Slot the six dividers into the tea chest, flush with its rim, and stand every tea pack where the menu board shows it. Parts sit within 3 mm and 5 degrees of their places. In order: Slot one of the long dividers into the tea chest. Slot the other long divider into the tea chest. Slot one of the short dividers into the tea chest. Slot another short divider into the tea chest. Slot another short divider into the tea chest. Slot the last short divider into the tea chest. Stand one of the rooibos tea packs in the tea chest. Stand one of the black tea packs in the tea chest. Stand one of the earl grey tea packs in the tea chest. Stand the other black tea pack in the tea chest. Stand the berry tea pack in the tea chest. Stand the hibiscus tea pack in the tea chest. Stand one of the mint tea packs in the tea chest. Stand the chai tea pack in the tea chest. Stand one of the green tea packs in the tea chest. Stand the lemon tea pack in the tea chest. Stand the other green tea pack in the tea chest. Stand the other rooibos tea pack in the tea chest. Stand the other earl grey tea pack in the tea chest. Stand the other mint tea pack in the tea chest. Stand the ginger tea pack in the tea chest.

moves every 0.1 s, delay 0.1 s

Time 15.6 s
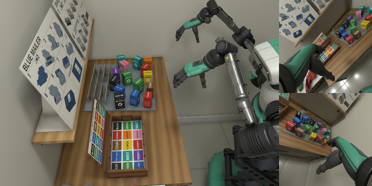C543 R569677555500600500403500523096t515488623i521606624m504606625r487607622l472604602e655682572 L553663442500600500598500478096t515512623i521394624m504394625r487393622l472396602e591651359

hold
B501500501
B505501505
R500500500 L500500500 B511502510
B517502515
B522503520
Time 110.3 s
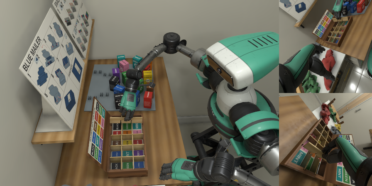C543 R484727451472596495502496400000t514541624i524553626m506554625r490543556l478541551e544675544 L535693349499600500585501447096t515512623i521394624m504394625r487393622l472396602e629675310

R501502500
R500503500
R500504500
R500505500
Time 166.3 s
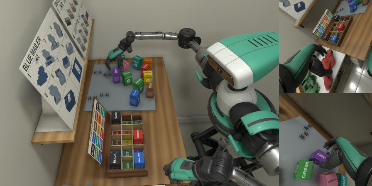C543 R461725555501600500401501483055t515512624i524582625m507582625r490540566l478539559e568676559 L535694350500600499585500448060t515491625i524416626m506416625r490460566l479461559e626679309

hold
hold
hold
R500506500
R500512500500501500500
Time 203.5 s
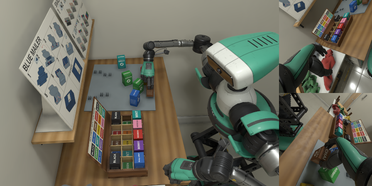C543 R515726516501600501494501400049t515514625i524578625m507578625r490541558l479540552e591688563 L535694350500600499585500448060t515491625i524416626m506416625r490460566l479461559e626679309

R489466459r499501499l500501499
R486468452499499500500
R483471450499498500500
R480477449499498500500r500501499l500501499
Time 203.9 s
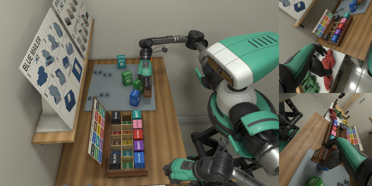C543 R509712497501600501497501400049t515514625i524578625m507578625r490541557l478541551e577678561 L535694350500600499585500448060t515491625i524416626m506416625r490460566l479461559e626679309

R477482448499498500500e457468482
R475487448499498500500
R473490448
R472494447499498501500
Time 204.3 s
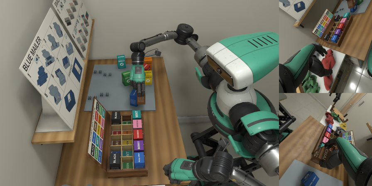C543 R498706474501600501499501400049t515514625i524578625m507578625r490542556l478542550e558665552 L535694350500600499585500448060t515491625i524416626m506416625r490460566l479461559e626679309

R471496447499498501500
R470499447499498501500e460484460
R470503447499498501500e462488456
R470507448e466493455
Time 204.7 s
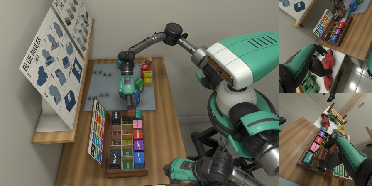C543 R486705451501600501503501400049t515514625i523578625m507578625r490542556l478542550e540658535 L535694350500600499585500448060t515491625i524416626m506416625r490460566l479461559e626679309

R469510450499499501500e468499452
R470515454499499501500e472503452
R473521460500499501500
R479520470
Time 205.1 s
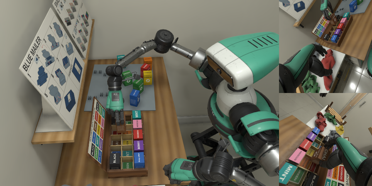C543 R474711431501600500505500400049t515514625i523578625m507578625r490542556l478542550e528659514 L535694350500600499585500448060t515491625i524416626m506416625r490460566l479461559e626679309

R487520483
R493514494
R498507500
hold
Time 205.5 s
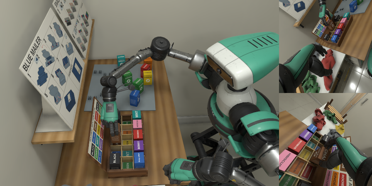C543 R470717426500600500505500400049t515514625i523578625m507578625r490542556l478542550e525663509 L535694350500600499585500448060t515491625i524416626m506416625r490460566l479461559e626679309

hold
R500500500
R500501500
R499503499499499501500
R499505499
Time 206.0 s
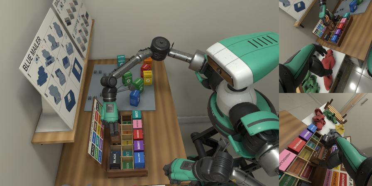C543 R470718426500600500505500400049t515514625i523578625m507578625r490542556l478542550e525663509 L535694350500600499585500448060t515491625i524416626m506416625r490460566l479461559e626679309

R500506500500500501500t500511499i500496500m499495499r500501500
R500507500
R500510500
R500514500
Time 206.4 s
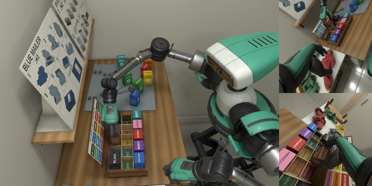C543 R470721426499600500506500400049t515515625i524579626m506578626r490543556l478542550e524665509 L535694350500600499585500448060t515491625i524416626m506416625r490460566l479461559e626679309

R501520500
R500521500e499506499
R500518500
R500511500t500505500i500498500m500497500
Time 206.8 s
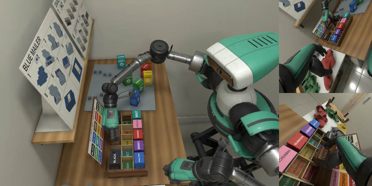C543 R470729426499600500506500400049t515515625i524579626m506578626r490543556l478542550e524668509 L535694350500600499585500448060t515491625i524416626m506416625r490460566l479461559e626679309

Rt500499500i500499500m500499500
Ri500501500m500501500
Rt500499500i500502500m500502500
Rt500499500i500503500m500503500
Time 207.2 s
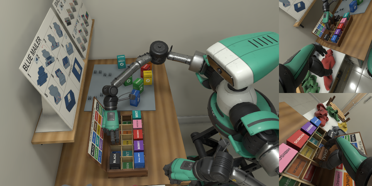C543 R470731426498600500506500400052t515512625i524580626m506580626r490543556l478542550e524668509 L535694350500600499585500448060t515491625i524416626m506416625r490460566l479461559e626679309

Rt500498500i500503500m500503500
Rt500496500i500503500m500503500
Rt500497500r500499502l500499501
Rt500499500r500499504l501498505
Rl500498504
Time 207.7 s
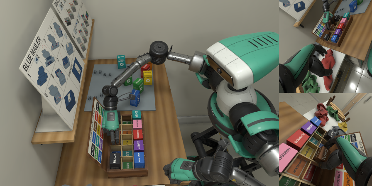C543 R470731426498600500506500400059t515509625i524584626m506584626r490542558l478541552e524668509 L535694350500600499585500448060t515491625i524416626m506416625r490460566l479461559e626679309

Rr500498506l501499506
Rr500499505
Rr500499505l501499504
Rr500500502l500500502
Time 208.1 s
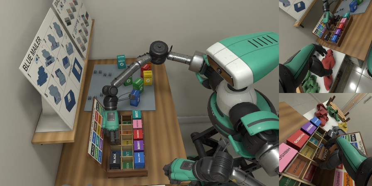C543 R470731426498600500506500400059t515509625i524584626m506584626r490540564l479539558e524668509 L535694350500600499585500448060t515491625i524416626m506416625r490460566l479461559e626679309

Rr500500502l500500501
R501496500r500500501
R501489500
R501484505
R504482513500502500500
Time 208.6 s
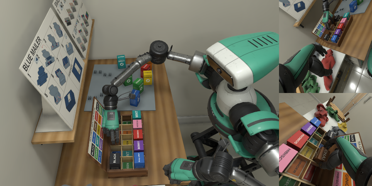C543 R470728426498600500506500400059t515509625i524584626m506584626r490540566l479539559e524667510 L535694350500600499585500448060t515491625i524416626m506416625r490460566l479461559e626679309

R508483526500504500500t500497500i500503500m500503500
R511485540500506500500e519486539
R514489551500508499500
R515493555500510499500
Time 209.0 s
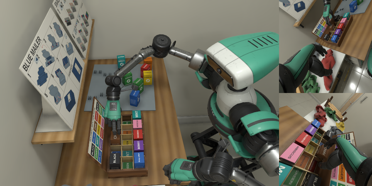C543 R474722439498600500499500400064t515507625i524586626m506586626r490540566l479539559e532662525 L535694350500600500585500448060t515491625i524416626m506416625r490460566l479461559e626679309

R515497557500512499500e535500547
R515501558501513499500e537502544
R515503558501513499500e539508541
R514504559501513499500e541512537
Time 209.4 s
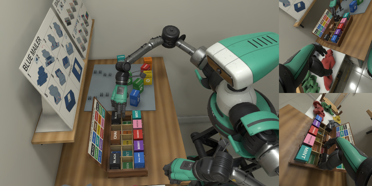C543 R480721463499600500481500402065t515507625i524587626m506586626r490540566l479539559e548664545 L535694350500600500585500448060t515491625i524416626m506416625r490460566l479461559e626679309

R513504559501513499500
R514503559501513499500
R514501559501513499500
R514500559501513499500
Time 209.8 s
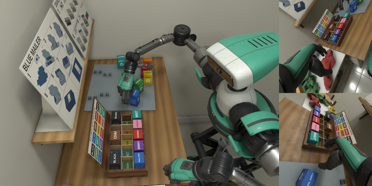C543 R486722489499600500462500408065t515507625i524587626m506586626r490540566l479539559e566673558 L535694350500600500585500448060t515491625i524416626m506416625r490460566l479461559e626679309

R515500558501512499500
R515501558501510499500
R514502556500508499500
R512504551500506499500e526520502
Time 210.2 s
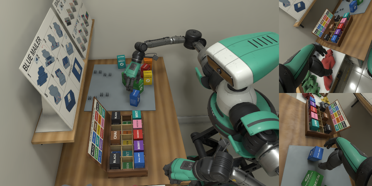C543 R493723513500600500447500415065t515507625i524587626m506586626r490540566l479539559e583684562 L535694350500600500585500448060t515491625i524416626m506416625r490460566l479461559e626679309

R510506540501503499500
R507507526
R503507515
R501503506
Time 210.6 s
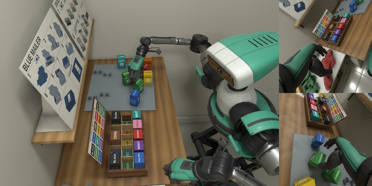C543 R497725528501600500444501417065t515507625i524587626m506586626r490540566l479539559e589688562 L535694350500600499585500448060t515491625i524416626m506416625r490460566l479461559e626679309

hold
hold
R500504499500501500500
R500510499
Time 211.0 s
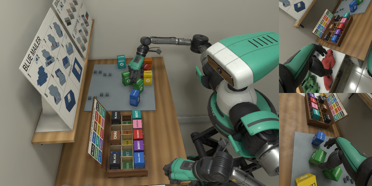C543 R497726528501600501443501418065t515507625i524587626m506586626r490540566l479539559e589688562 L535694350500600499585500448060t515491625i524416626m506416625r490460566l479461559e626679309

R501515500500501500500
R500516500t500502500i500498500m500497500
R500513500i500499500m500498500
R500508500t500507500i500497500m500496499r500500498l500500499
